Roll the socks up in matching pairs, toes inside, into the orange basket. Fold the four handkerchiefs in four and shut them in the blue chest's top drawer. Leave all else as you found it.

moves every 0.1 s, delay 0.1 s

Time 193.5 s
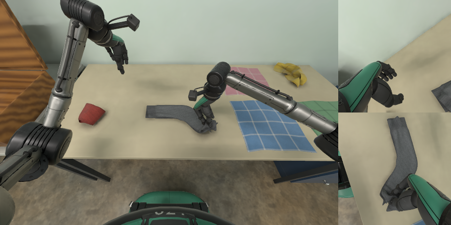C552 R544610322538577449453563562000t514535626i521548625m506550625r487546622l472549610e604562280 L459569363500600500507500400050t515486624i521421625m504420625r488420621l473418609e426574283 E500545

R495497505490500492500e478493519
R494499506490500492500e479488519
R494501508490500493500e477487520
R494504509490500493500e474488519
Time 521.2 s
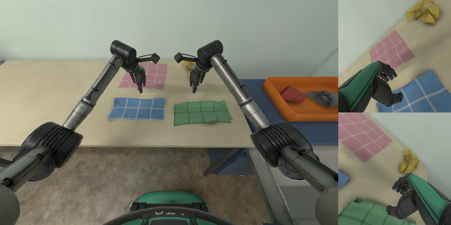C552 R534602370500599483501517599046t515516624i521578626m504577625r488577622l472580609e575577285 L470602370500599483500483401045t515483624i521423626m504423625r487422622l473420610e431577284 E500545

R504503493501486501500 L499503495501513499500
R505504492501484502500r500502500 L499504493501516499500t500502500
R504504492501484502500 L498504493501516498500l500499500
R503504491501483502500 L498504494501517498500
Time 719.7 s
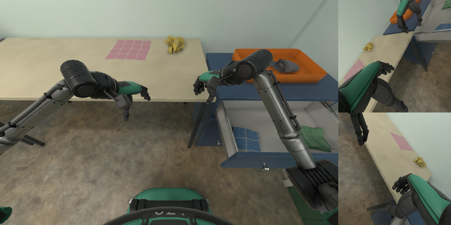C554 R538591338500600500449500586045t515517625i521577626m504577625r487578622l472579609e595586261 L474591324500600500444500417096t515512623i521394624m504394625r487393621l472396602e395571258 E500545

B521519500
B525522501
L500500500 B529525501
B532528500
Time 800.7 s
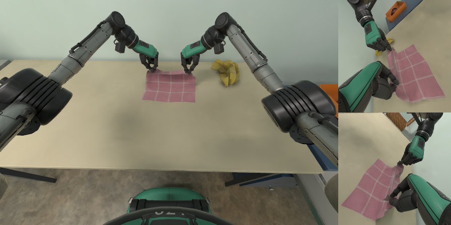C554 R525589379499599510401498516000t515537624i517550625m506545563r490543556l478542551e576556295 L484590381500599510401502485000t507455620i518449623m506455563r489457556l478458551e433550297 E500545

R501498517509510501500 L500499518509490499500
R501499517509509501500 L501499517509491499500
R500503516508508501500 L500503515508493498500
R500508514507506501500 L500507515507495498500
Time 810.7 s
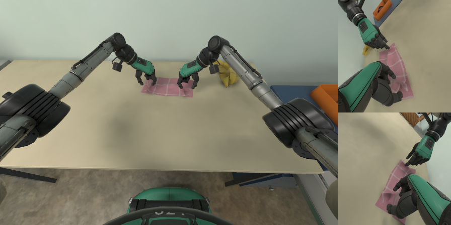C554 R526605367509599506401509510025t515520624i515574625m506544574r490540566l479539559e580565290 L477606374493599512400493496024t515481624i515426625m506457574r490460566l479461559e429557293 E500545

R497505502504500493500 L503504503508498504500e489502495
R497505502504500494500 L502505502508498504500e490502496
R498507500 L500506501505498503500
R500509499501500499500 L500508500
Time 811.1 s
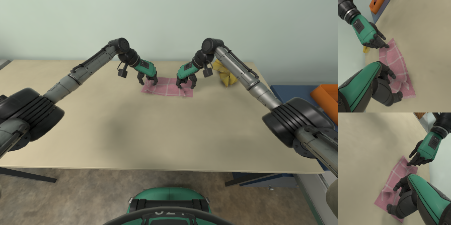C554 R525607368519598512402517511025t515520624i515574625m506544574r490540566l479539559e580564290 L478608376486596522401488492024t515481624i515426625m506457574r490460566l479461559e426558291 E500545

R501510499 L499510500
R501509500 L499510500
R504506499 L495505499
R507502498 L492501498
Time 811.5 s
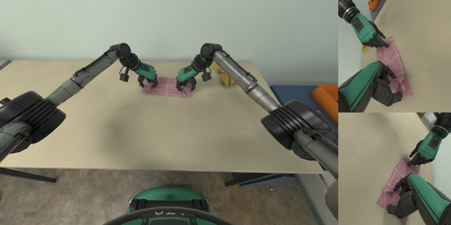C554 R526611368519597512402518511025t515520624i515574625m506544574r490540566l479539559e579566290 L478612376486596523401487491024t515481624i515426625m506457574r490460566l479461559e426560291 E500545

R509499497 L490500498
R509499497 L491500497
R510500497 L491500497
R509500497 L490499498
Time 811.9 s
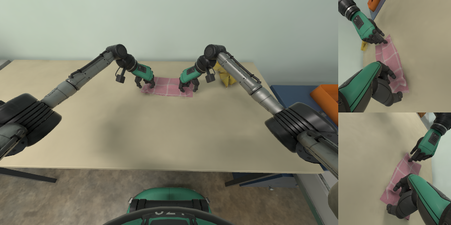C554 R529611367519597512402517511025t515520624i515575625m506544574r490540566l479539559e582567288 L474612375486596523401487491024t515481624i515426625m506457574r490460566l479461559e423560289 E500545

R509500497 L490499498
R509500497 L490500498
R509500497 L490500498
R509499497 L490500498
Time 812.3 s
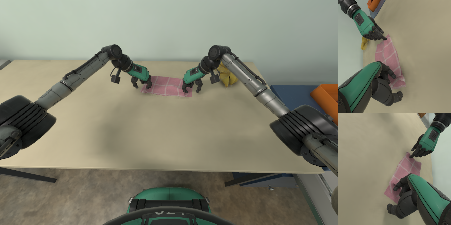C554 R533612366519597512402517511025t515520624i515575625m506544574r490540566l479539559e585567287 L469612374486596523401487491024t515481624i515425625m506457574r490460566l479461559e420561288 E500545

R509499497 L490500497
R509500498 L490500497
R509500498 L490500498
R509499497 L490499498
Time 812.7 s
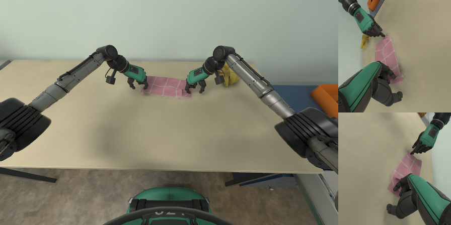C554 R536612365519597512402517511025t515520624i515575625m506544574r490540566l479539559e588568285 L466612373486596523401487491024t515481624i515425625m506457574r490460566l479461559e417561286 E500545

R508499497 L490499498
R509500497 L490500498
R509500497 L491500498
R509499497 L491499498
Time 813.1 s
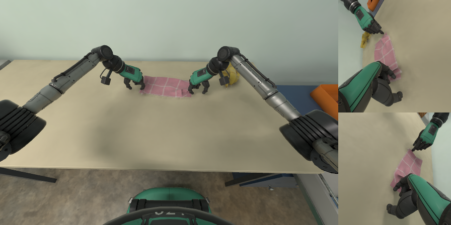C554 R540612364519597512402517511025t515520624i515575625m506544574r490540566l479539559e590568284 L461612373486596523401487491024t515481624i515426625m506457574r490460566l479461559e415561285 E500545

R508493498 L491494498
R508487499 L492488498
R507484499 L493484499
R506485499 L493485499
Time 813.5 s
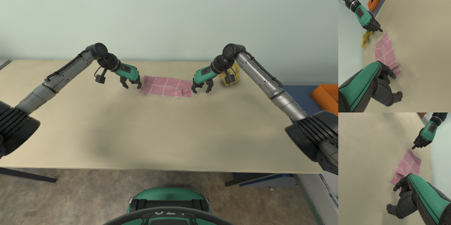C554 R544608363519597512402517511025t515520624i515575625m506544574r490540566l479539559e593567283 L457609372486596523401487491024t515481624i515426625m506457574r490460566l479461559e413560284 E500545

R504491499 L496491499
hold
L500499500
hold
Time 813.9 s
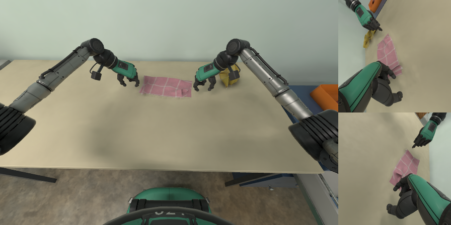C554 R546605363519597512402517511025t515520624i515575625m506544574r490540566l479539559e594566283 L456606372486596523401487491024t515481624i515426625m506457574r490460566l479461559e411559284 E500545

R498499500t500497500i500502500 L500499499
R491498503501501501500 L500496495498496498500
R483497507501502503500 L498493491496492496500
R478497509501502504500 L497491489496490496500
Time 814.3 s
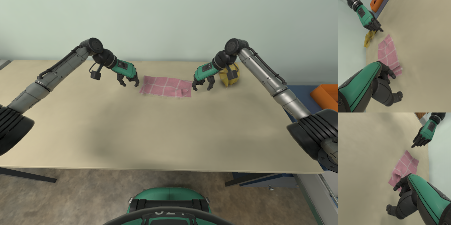C554 R543605364518598513402516512028t515517624i515576625m506544574r490540566l479539559e593566283 L456605370487597521401489488024t515481624i515426625m506457574r490460566l479461559e410559283 E500545

R477496509501502504500 L497491488496490496500
R478496509502502504500 L497492488495490495500e487497491
R479496509502502504500 L498491488495490495500
R479497509502502504500 L498491489495490496500
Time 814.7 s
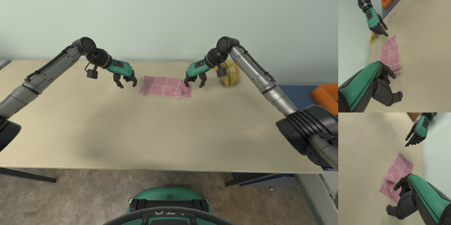C554 R533603368512598514402510515028t515517624i515577625m506544574r490540566l479539559e588566286 L455601365491599513404494474024t515481624i515426625m506457574r490460566l479461559e405559279 E500545

R478497509502502503500 L497491489495490496500
R478497509502502503500 L497491488495490496500
R478496508502501504500 L497491488496490495500
R478496508501501504500 L497491489496490495500
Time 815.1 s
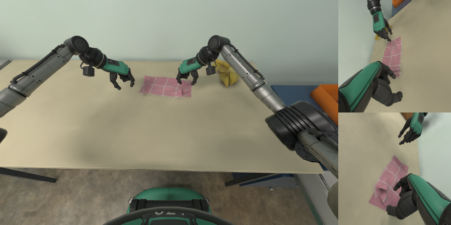C554 R524602372508598515402505518028t515517624i515577625m506544574r490540566l479539559e582566289 L454598360495600505408498460024t515481624i515426625m506457574r490460566l479461559e401558275 E500545

R478497509501502504500 L498492488496490496500
R479501508 L499493486497491498500
R480505508 L500494484499491499500
R480507507501500500500 L501495482499491499500
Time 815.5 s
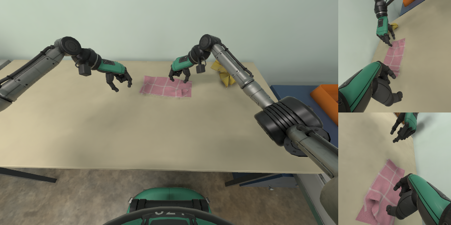C554 R515602375504599516402501520028t515517624i515577625m506544574r490540566l479539559e575565291 L453594354500600500415500448024t515481624i515426625m506457574r490460566l479461559e396557270 E500545

R480507507 L502496481499491500500
R479507508 L502496482500491500500
R479507508 L501495482500492500500
R480507507 L501495482500492500500
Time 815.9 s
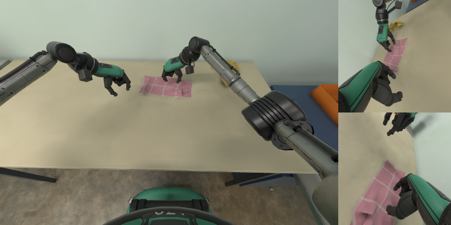C554 R506605379504599516402500520028t515517624i515577625m506544574r490540566l479539559e566563294 L454592347500600500422500437024t515481624i515426625m506457574r490460566l479461559e391555264 E500545

R482506507 L501495484500492500500
R488504504 L501497489500495500500
hold
hold
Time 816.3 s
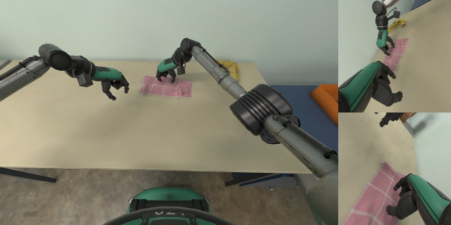C554 R500608381504599517402500520028t515517624i515577625m506544574r490540566l479539559e558559296 L454591341500600500428500430024t515481624i515426625m506457574r490460566l479461559e387553258 E500545

hold
R499503500
R498506500
R497508500
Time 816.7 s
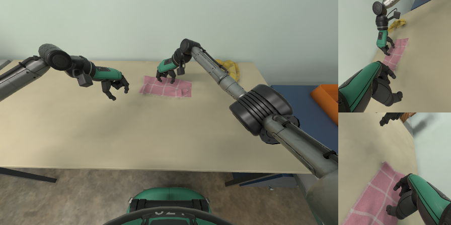C554 R499608381504599517402500520028t515517624i515577625m506544574r490540566l479539559e557559296 L454591341500600500428500430024t515481624i515426625m506457574r490460566l479461559e387553258 E500545

R498508500
R499508500
R500507499
R500505499
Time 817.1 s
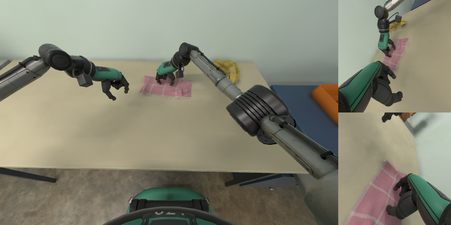C554 R499612381504599517402500520028t515517624i515577625m506544574r490540566l479539559e555559296 L454591341500600500428500430024t515481624i515426625m506457574r490460566l479461559e387553258 E500545

hold
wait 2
R500500500
R500502500
R500503501
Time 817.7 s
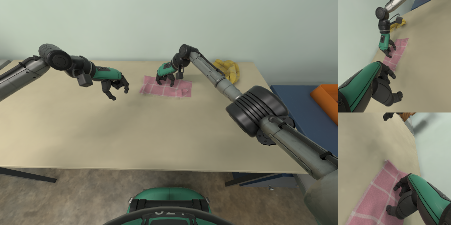C554 R499613381504599517402500520028t515517624i515577625m506544574r490540566l479539559e555560295 L454591341500600500428500430024t515481624i515426625m506457574r490460566l479461559e387553258 E500545

R501505501
Ri499501500
R501505500500500500500i499502501
hold
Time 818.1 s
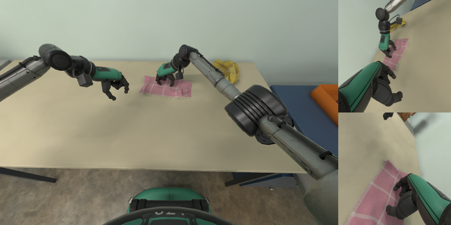C554 R498613382503598517402500520029t515516624i515576625m506544574r490540566l479539559e554559296 L454591341500600500428500430024t515481624i515426625m506457574r490460566l479461559e387553259 E500545

hold
hold
R501506501i500503500
Rt500500501
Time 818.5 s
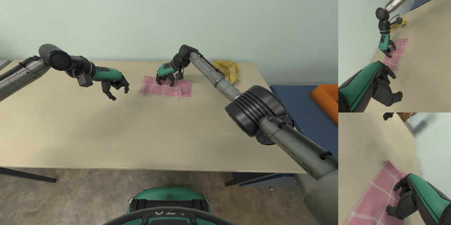C554 R498613382503598517402499520029t515516624i515576626m506544574r490540566l479539559e555560296 L454591341500600500428500430024t515481624i515426625m506457574r490460566l479461559e387553259 E500545

hold
Ri500503500
hold
hold
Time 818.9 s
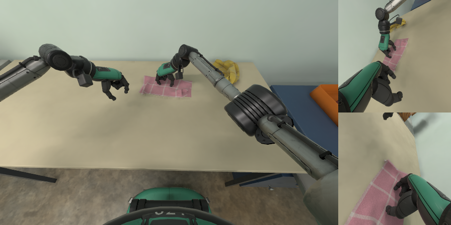C554 R498613382504598517402500520031t515516625i515579625m506544574r490540566l479539559e554559296 L454591341500600500428500430024t515481624i515426625m506457574r490460566l479461559e387553259 E500545

hold
R502506500500500500500t499501500
Ri500500501
Ri500499500
Ri500499500
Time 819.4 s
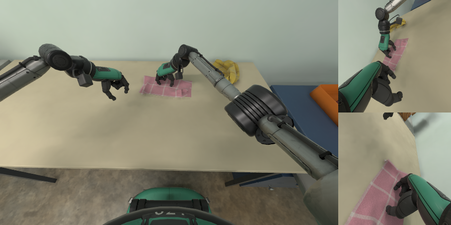C554 R498613382504598517402500520030t515516625i515579626m506544574r490540566l479539559e554559296 L454591341500600500428500430024t515481624i515426625m506457574r490460566l479461559e387553259 E500545

Rt500501499
hold
Ri500498500
R502506500
Rt500502500
Ri500498500
hold
R502507500i500497500
hold
Ri501497500
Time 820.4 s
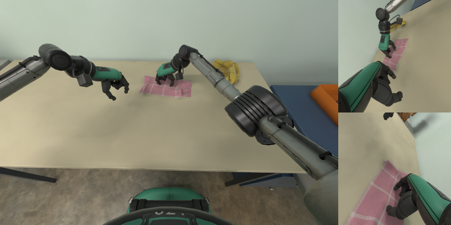C554 R498613382503598518402500520030t514516624i514578625m506544574r490540566l479539559e555560296 L454591341500600500428500430024t515481624i515426625m506457574r490460566l479461559e387553259 E500545

hold
Rt501502501
Ri501497500
hold
R502507500i500497500
Rt501501500
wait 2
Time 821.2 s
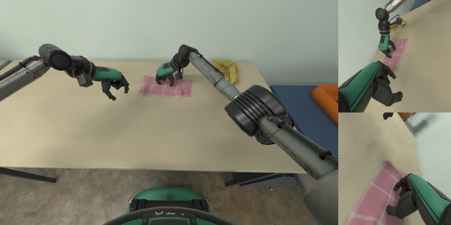C554 R498613382504598518402500520029t515516625i515577625m506544574r490540566l479539559e554559296 L454591341500600500428500430024t515481624i515426625m506457574r490460566l479461559e387553259 E500545

hold
Rt502502500
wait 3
Rt501505500i500495500
hold
Rt500506500i500495500
Ri500494500
Rt501506500
Rt501506500i500493500
R503508500t501506500i501492500
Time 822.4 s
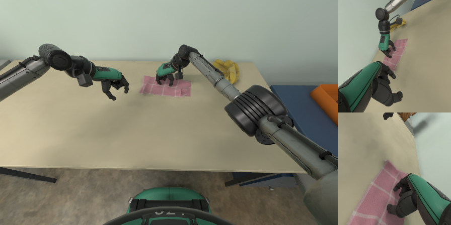C554 R498613382503598518402500520024t514520625i514574626m506544574r490540566l479539559e554559296 L454591341500600500428500430024t515481624i515426625m506457574r490460566l479461559e387553259 E500545

Rt501506499i501492499
Rt501507499i501491499
Ri501491499
Rt501504500
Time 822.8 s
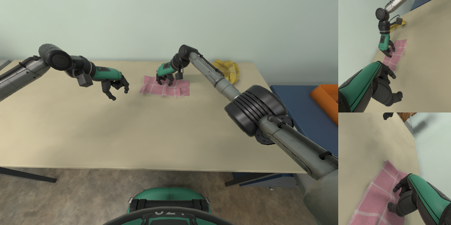C554 R498613382503598518402499520017t514525624i514571626m506544574r490540566l479539559e554560296 L454591341500600500428500430024t515481624i515426625m506457574r490460566l479461559e387553259 E500545

Rt501504500i501492499
Rt501504500i501491499
Rt501504500
Rt501504500i501493500
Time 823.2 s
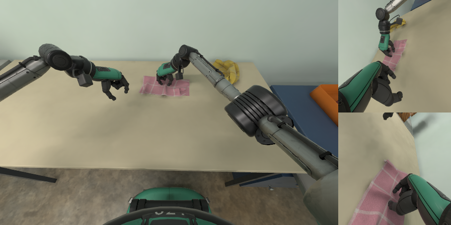C554 R498613382503598518402499520011t514529624i515567626m506544574r490540566l479539559e554560296 L454591341500600500428500430024t515481624i515426625m506457574r490460566l479461559e387553259 E500545

Rt501504500i501493500
Rt501505500i501492500
Rt500505500i501491499
Rt500505500i501489499
